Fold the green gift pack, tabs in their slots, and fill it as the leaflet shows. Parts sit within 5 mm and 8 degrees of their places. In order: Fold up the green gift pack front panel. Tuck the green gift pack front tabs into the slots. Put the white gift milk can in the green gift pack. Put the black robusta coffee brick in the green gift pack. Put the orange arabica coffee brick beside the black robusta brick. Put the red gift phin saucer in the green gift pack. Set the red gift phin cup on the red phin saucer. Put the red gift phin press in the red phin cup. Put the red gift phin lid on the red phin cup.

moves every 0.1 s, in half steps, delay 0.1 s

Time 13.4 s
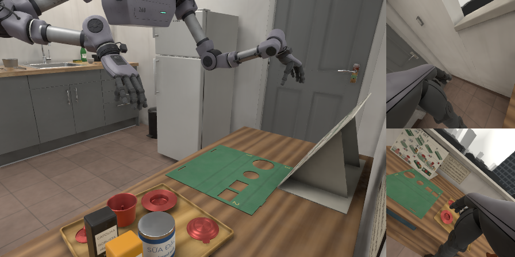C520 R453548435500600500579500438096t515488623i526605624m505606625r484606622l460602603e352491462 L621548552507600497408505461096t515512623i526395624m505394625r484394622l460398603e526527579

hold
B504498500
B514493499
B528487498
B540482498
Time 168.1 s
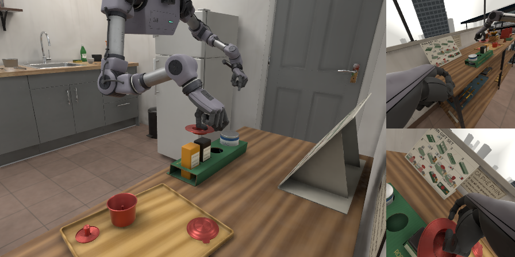C520 R520570441500600499593500464011t515527608i522562610m505544569r489540562l473538556e434547493 L560569602469589468455516588000t533422595i526389621m505460564r489462559l473464555e512492687

R558494593500472500500
R548516578500478500500
R533550555502484500500
R520580533502490500500
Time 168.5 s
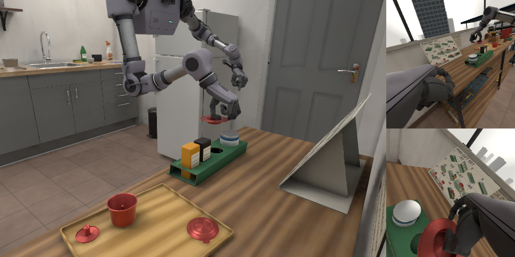C520 R532571460501600500599499483011t515527608i522562610m505544569r489540562l473538556e447547510 L560569602469589468455516588000t533422595i526389621m505460564r489462559l473464555e512492687

R507596514
R500598504
R498578498498500500500
R498550498
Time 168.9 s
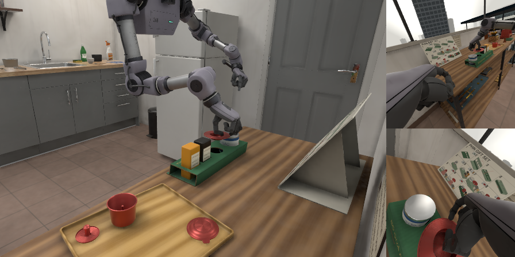C520 R533588463500600501599500486011t515527608i522562610m505544569r489540562l473538556e445548512 L560569602469589468455516588000t533422595i526389621m505460564r489462559l473464555e512492687

R500524498
hold
R500500500
hold
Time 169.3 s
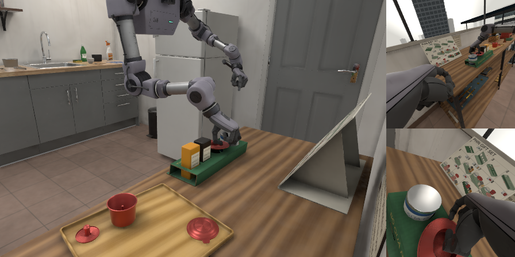C520 R533595463500600500599500486011t515527608i522562610m505544569r489540562l473538556e445548512 L560569602469589468455516588000t533422595i526389621m505460564r489462559l473464555e512492687

hold
hold
R500502496504500500500
R498504494512500497500
R498506494512500497500
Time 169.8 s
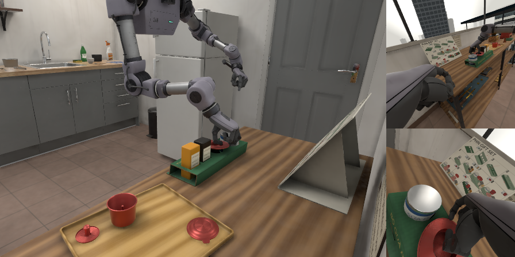C520 R533596463500600502599500486011t515527608i522562610m505544569r489540562l473538556e444548510 L560569602469589468455516588000t533422595i526389621m505460564r489462559l473464555e512492687

R498508496508500498500
R500510500
R500512500500500500500
R498512500
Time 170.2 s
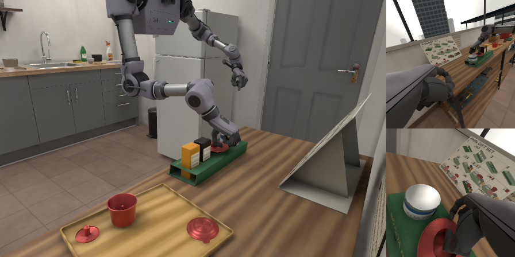C520 R533597463502600507599499486011t515527608i522562610m505544569r489540562l473538556e443548508 L560569602469589468455516588000t533422595i526389621m505460564r489462559l473464555e512492687

R498510502
R498510502
R498512502
R498510500
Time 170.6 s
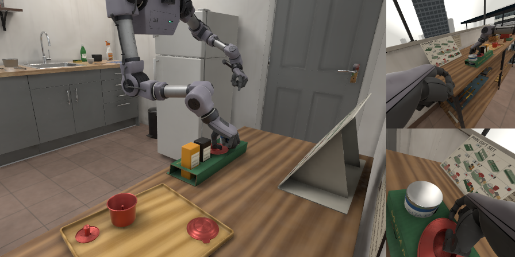C520 R533599463502600507599499486011t515527608i522562610m505544569r489540562l473538556e443548508 L560569602469589468455516588000t533422595i526389621m505460564r489462559l473464555e512492687

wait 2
Rt501502499
Rt500501500i500499500
Rt500499500i500501500
hold
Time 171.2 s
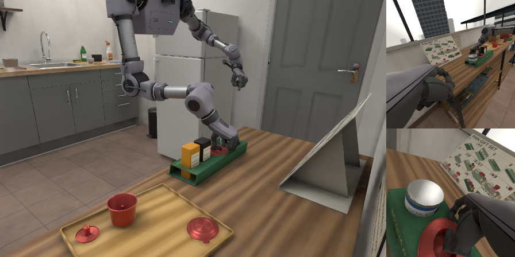C520 R533600463502600507599499486011t515527608i522562610m505544569r489540562l473538556e443548508 L560569602469589468455516588000t533422595i526389621m505460564r489462559l473464555e512492687

Rt500498500i500501500
Rt500498500i500502500
Rt500497500i500504500
Rt500496500i501508500m500500501r500500501l500500501
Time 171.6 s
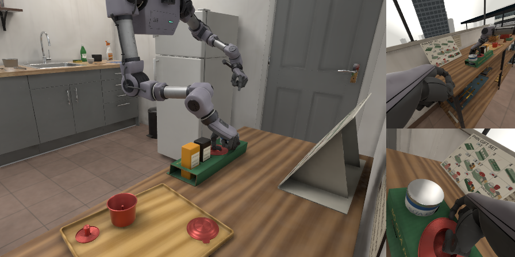C520 R532601463502600507599499486013t515525608i522563609m505544569r489540562l473538556e443548508 L560569602469589468455516588000t533422595i526389621m505460564r489462559l473464555e512492686

Rt500498500i501509501m500500503r500500502l500499502
Ri501508501m500500504r500500503l500499503
hold
Rm500500502r500500502
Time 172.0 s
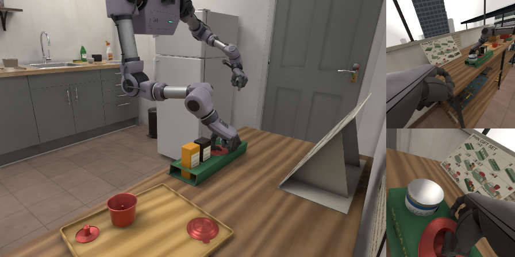C520 R532601463502600507599499486020t515522608i523571609m505544572r489540564l473538558e443548508 L560569602469589468455516588000t533422595i526389621m505460564r489462559l473464555e512492687

Rl500500501
hold
Ri500501501
Ri500500501
R502498500
R500490500i500500501
R498478498500502500500t500497500i500503501
R492458490500510500500t501493500i501505500
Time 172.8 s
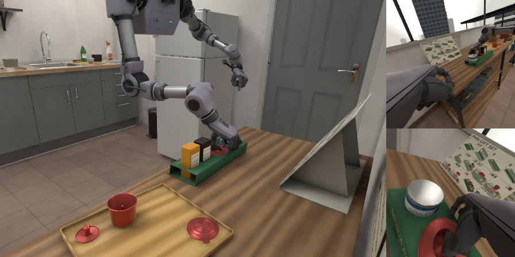C520 R532600463502600507599499486020t515523608i523572610m505543574r489540566l473538560e443548508 L560569602469589468455516588000t533422595i526389621m505460564r489462559l473464555e512492687

R481440479500518502500t501490504i501508503
R468424463500530502500t500489509i501509508
R458414450500540502500t499489512i500509511
R449416440500546502500t500491512i501509512
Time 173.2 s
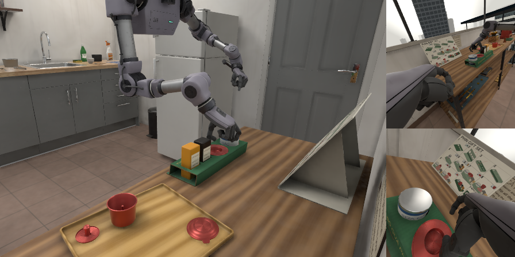C520 R529587458502600506596500473034t516513612i524580614m505543574r489540566l473538560e439548508 L560569602469589468455516588000t533422595i526389621m505460564r489462559l473464555e512492687

R445424435498550502500t500490508i501509508
R438448427498552502500t500489504i501509504
R432474421500552504500t500490501i501509501
R426500413500552504500
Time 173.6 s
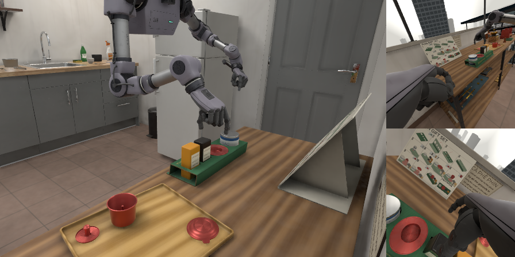C520 R515571442503600505577501436056t515498625i525594626m505543574r489540566l473538560e428547496 L560569602469589467455516588000t533422595i526389621m505460564r489462559l473464555e512492687

R424518409498552502500
R422528410498552502500
R420530408498552502500
R421530406498552502500
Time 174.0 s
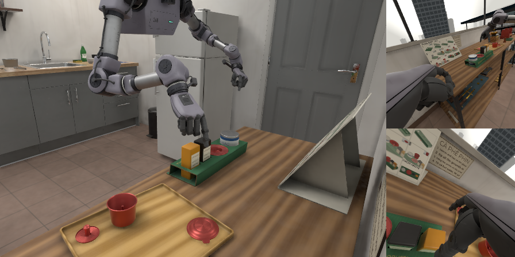C520 R500574425503600504551502414063t515494624i525599626m505543574r489540566l473538560e417543485 L560569602469589467455516588000t533422595i526389621m505460564r489462559l473464555e512492687

R422530408498552502500
R422530410498552502500
R420530408498554504500
R421526406498554504500
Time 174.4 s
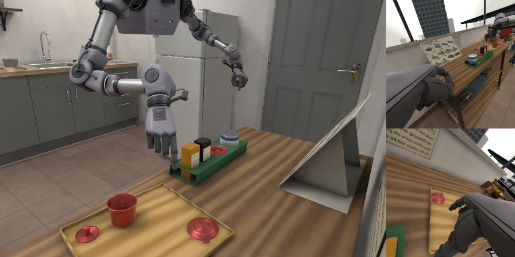C520 R480581403502600502510501401063t515494624i525599626m505543574r489540566l473538560e407534470 L560569602469589467455516588000t533422595i526389621m505460564r489462559l473464555e512492687

R422524408498552502500
R426522413498548502500
R436518425498542502500
R455512446498530502500
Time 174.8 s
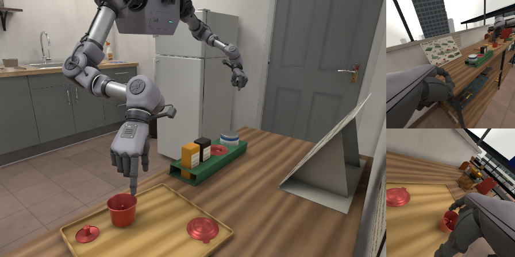C520 R464586384501600501473501404063t515494624i525599626m505544574r489540566l473538560e409529462 L560569602469589467455516588000t533422595i526389621m505460564r489462559l473464555e512492687

R470510465500520502500
R487506485500510502500
hold
hold
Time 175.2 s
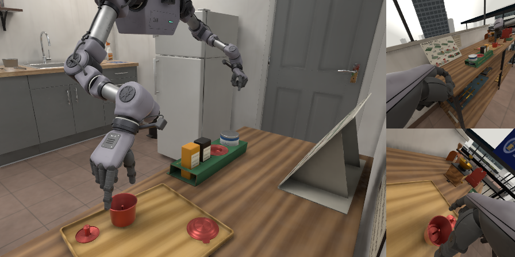C520 R458588377500600500461500408063t515494624i525599626m505544574r489540566l473538560e412528460 L560569602469589468455516588000t533422595i526389621m505460564r489462559l473464555e512492687

hold
R500518502
R502536504
R502544506
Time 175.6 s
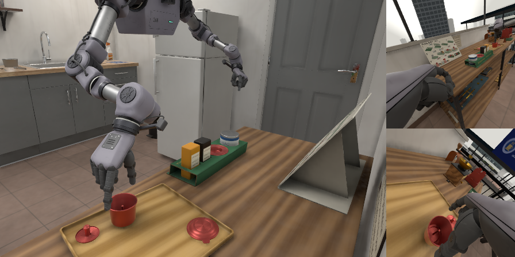C520 R458590377500600500461500408063t515494624i525599626m505544574r489540566l473538560e414530461 L560569602469589468455516588000t533422595i526389621m505460564r489462559l473464555e512492686

R502542504t500502500
R500528500t500505500i500496500
R500512500t500509500i499493500
Rt500510497i499490498
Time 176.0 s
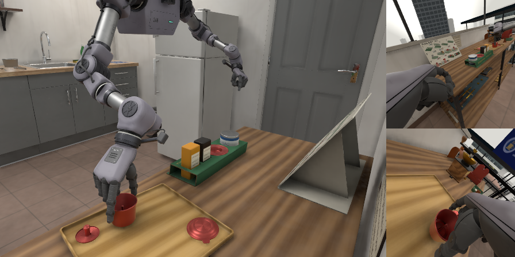C520 R459597378500600500461500408060t515496624i525598626m505544574r489540566l473538560e417532463 L560569602469589468455516588000t533422595i526389621m505460564r489462559l473464555e512492687

Rt500511491i499490494
Rt500509490i499490490
Rt500504493i500496493
Rt500502498i500500501
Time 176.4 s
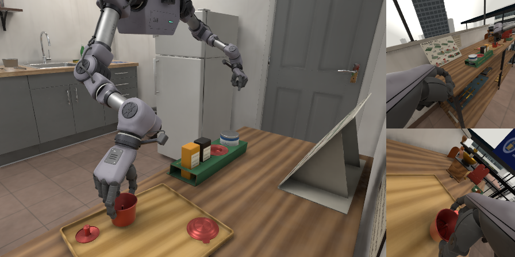C520 R458598378500600500461500408040t515509617i524585621m505544574r489540566l473538560e417532463 L560569602469589468455516588000t533422595i526389621m505460564r489462559l473464555e512492687

Rt500503503i499497504m500500499r500500499l500500499
Rt500504503i499494503m500500497r500500497l500500497
Ri499492499
Rt501506499m500500497r500500497
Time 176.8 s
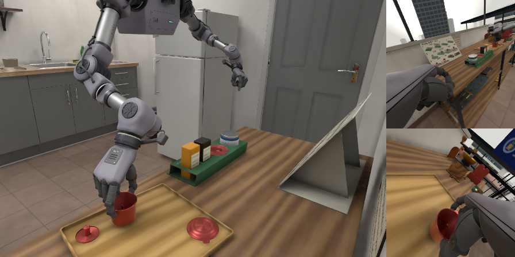C520 R458598378500600500461500408039t515510618i524584621m505544572r489540564l473538558e417532463 L560569602469589468455516588000t533422595i526389621m505460564r489462559l473464555e512492687

Rm500500497r500500497l500500498
Ri500495499m500500497l500500498
Rt500504499m500500497r500500497l500500498
Rt500502499m500500497r500501497l500500498
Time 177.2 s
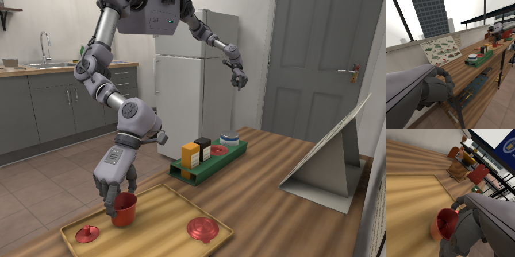C520 R458598378500600500461500408037t515512618i524585620m505544569r489540561l473538556e417532463 L560569602469589468455516588000t533422595i526389621m505460564r489462559l473464555e512492687

hold
Rm500501498r500501498l500501498
hold
R500498500
R500494500
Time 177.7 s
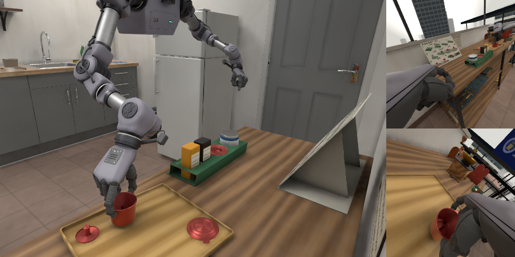C520 R458598378500600500461500408038t515512617i524585620m505544565r488542558l473538553e417532463 L560569602469589468455516588000t533422595i526389621m505460564r489462559l473464555e512492687

R500486500t501503499m500500499r500501500l500501499
R504470504500496500500
R509456512500492500500
R521446531500482500500
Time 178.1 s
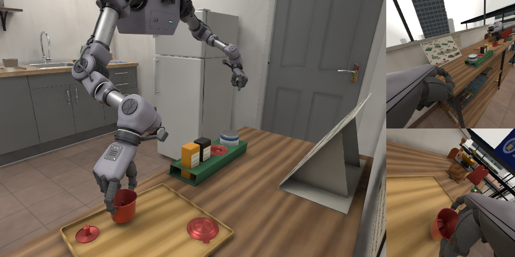C520 R459594378500600500462500408038t515512617i524585620m505545565r488542557l472539552e415531463 L560569602469589468455516588000t533422595i526389621m505460564r489462559l473464555e512492687

R536444550500470500500
R553448572500456500500
R566454587502446500500
R573458597502442500500
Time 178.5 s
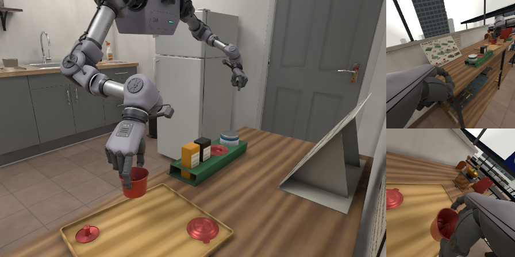C520 R466583388500600499482499402038t516512617i524585620m505545564r488543557l472539552e405529464 L560569602469589468455516588000t533422595i526389621m505460564r489462559l473464555e512492686

R573460595502440500500
R575458597502440498500
R575458597502440498500
R575458597502440500500
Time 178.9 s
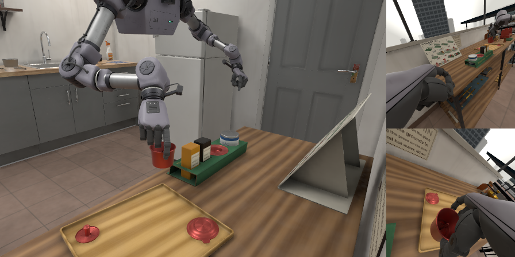C520 R482574408500600499526500403038t516512617i524585620m505545564r488543557l472539552e402532470 L560569602469589468455516588000t533422595i526389621m505460564r489462559l473464555e512492686

R575458595502440500500
R575458597502438498500
R573458595500440498500
R575458597500440500500
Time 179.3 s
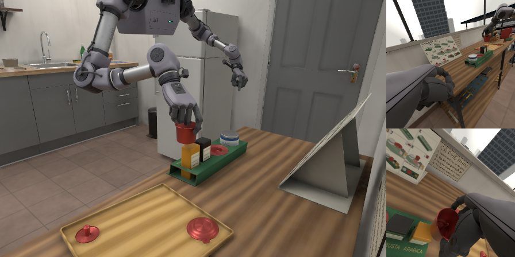C520 R497565429500600500565500424038t516512617i524585620m505545564r488543557l472539552e410540481 L560569602469589468455516588000t533422595i526389621m505460564r489462559l473464555e512492687

R577458599502440500500
R574462593502442500500
R568470587502444500500
R558496573502454500500
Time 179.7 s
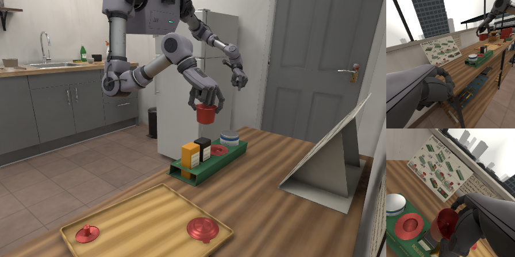C520 R515555451500600499593500463038t516512617i524585620m505545564r488543557l472539552e437548499 L560569602469589468455516588000t533422595i526389621m505460564r489462559l473464555e512492687

R545528556502466500500
R526570535502478500500
R511598516500490500500
R500608504
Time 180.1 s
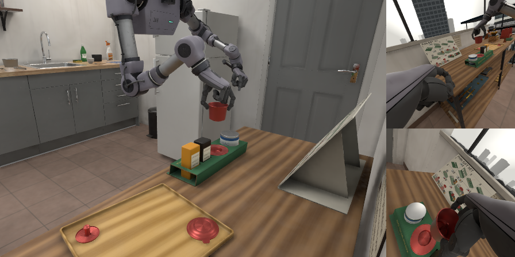C520 R523564462500600500599500485038t516512617i524585620m505545564r488543557l472539552e440548509 L560569602469589468455516588000t533422595i526389621m505460564r489462559l473464555e512492687

R500600500
R500576498
R498550498
R498524498
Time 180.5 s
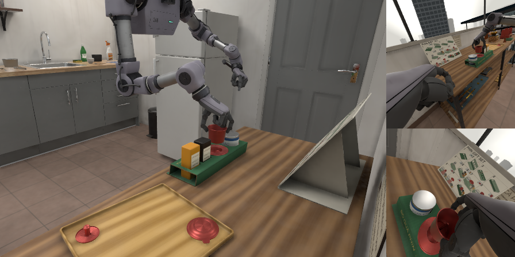C520 R523582462499600500599501486038t516512617i524585620m505545564r488543557l472539552e437548511 L560569602469589468455516588000t533422595i526389621m505460564r489462559l473464555e512492687

hold
R500500500
hold
hold
R500502500
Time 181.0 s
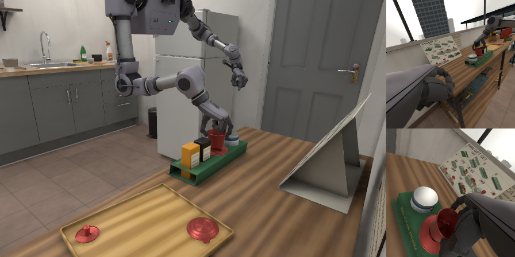C520 R523585462500600500599500486038t516512617i524585620m505545564r488543557l472539552e436548511 L560569602469589468455516588000t533422595i526389621m505460564r489462559l473464555e512492687

R498506500
R498510500
R498510500
R500510500t499503499
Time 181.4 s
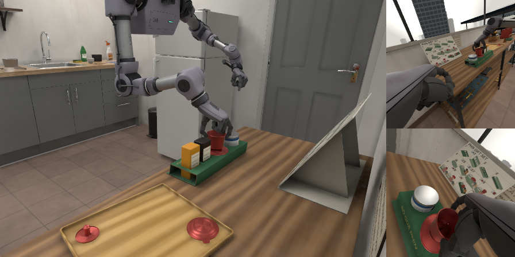C520 R523586462500600500599500486038t516512617i524585620m505545564r488543557l472539552e435548511 L560569602469589468455516588000t533422595i526389621m505460564r489462559l473464555e512492687

R500512500
R500512500
R500510500
R500506500
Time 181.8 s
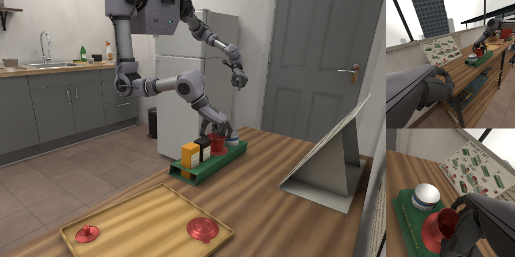C520 R523589462500600500599500486038t514512617i524585620m505545564r488543557l472539552e435549511 L560569602469589468455516588000t533422595i526389621m505460564r489462559l473464555e512492687

hold
hold
Rt501502500i500495500
Rt500501500i500499500
Rt500500501i500500501
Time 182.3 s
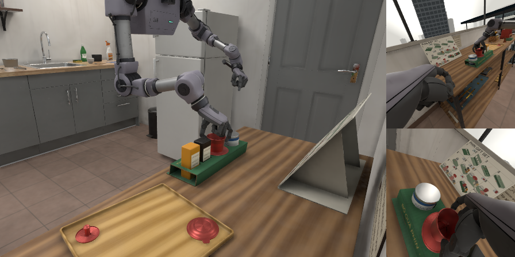C520 R523589462500600500599500486039t515511617i524585620m505545564r488543557l472539552e435549511 L560569602469589468455516588000t533422595i526389621m505460564r489462559l473464555e512492686

Rt500500501i500501501
Rt500499502i500501502
Rt500500502i500501503
Rt500497506i500503505
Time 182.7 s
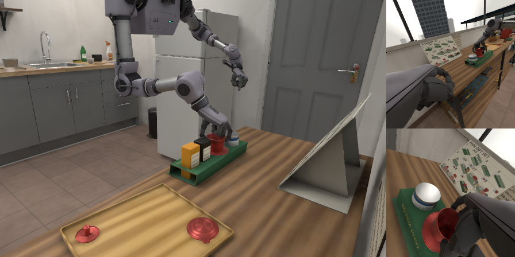C520 R523589462500600500599500486041t514510619i524587622m505545564r488543557l472539552e435549511 L560569602469589468455516588000t533422595i526389621m505460564r489462559l473464555e512492687

Rt500493505i500505503m500499503r500499503l500499503
Rm500500506r500499505l500499505
Rt501495501m500499507r500498506l500498505
Rt501496500m500500506r500499505l500499505
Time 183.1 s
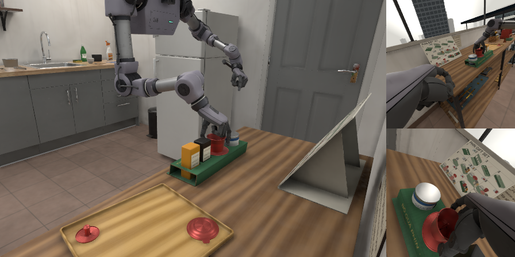C520 R523589462500600500599500486050t514503624i525592625m505544570r489541562l473538556e435549511 L560569602469589468455516588000t533422595i526389621m505460564r489462559l473464555e512492687

Rt501497500m500500504r500499504
hold
hold
Rm500500501
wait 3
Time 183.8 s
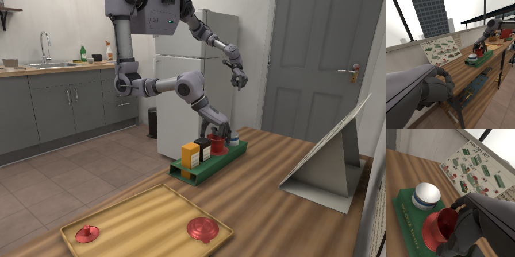C520 R523589462500600500599500486053t515500624i525592625m505544574r489540566l473538559e435549511 L560569602469589468455516588000t533422595i526389621m505460564r489462559l473464555e512492687

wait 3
R500498500
R500494500
R500480500
R500464500
R500446500
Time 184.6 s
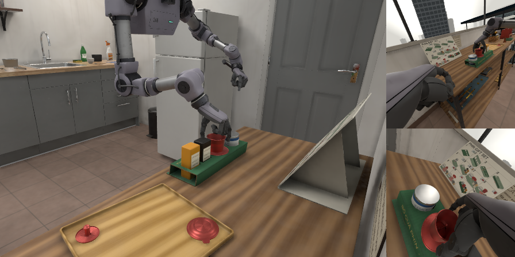C520 R523585462500600500599500486053t515500624i525592625m505544574r489540566l473538559e435548511 L560569602469589468455516588000t533422595i526389621m505460564r489462559l473464555e512492687

R500436500
R502444500
R502458500
R500480500
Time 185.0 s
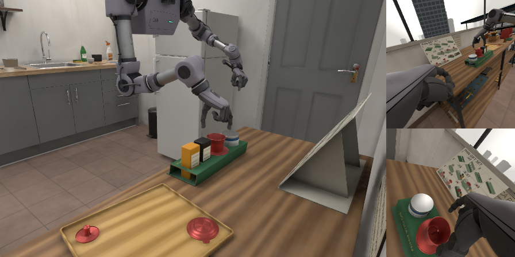C520 R523573462500600500599500486053t515500624i525592625m505544574r489540566l473538559e438548510 L560569602469589468455516588000t533422595i526389621m505460564r489462559l473464555e512492686

R498494500
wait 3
Rt500498500i500503500
Rt500494500i501507500
Rt500490500i501510500
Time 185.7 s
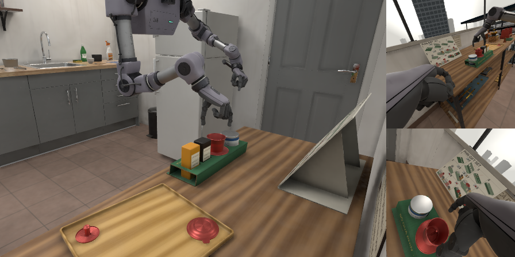C520 R523573462500600500599500486054t515499624i525594625m505544574r489540566l473538559e438548510 L560569602469589468455516588000t533422595i526389621m505460564r489462559l473464555e512492687

Rt500490499i501509499
Rt500493499
hold
hold
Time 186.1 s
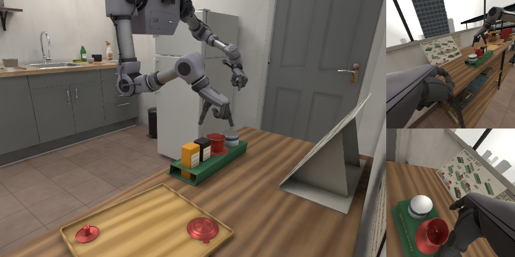C520 R523573462500600500599500486069t515488623i525601626m505544574r489540566l473538559e438548510 L560569602469589468455516588000t533422595i526389621m505460564r489462559l473464555e512492687

hold
R491498488500506500500t500502501i500501500
R479498471500512500500t500505502i500497500
R457498446498522502500t500508502i499494500
R443498429498532504500t500510501i499491500
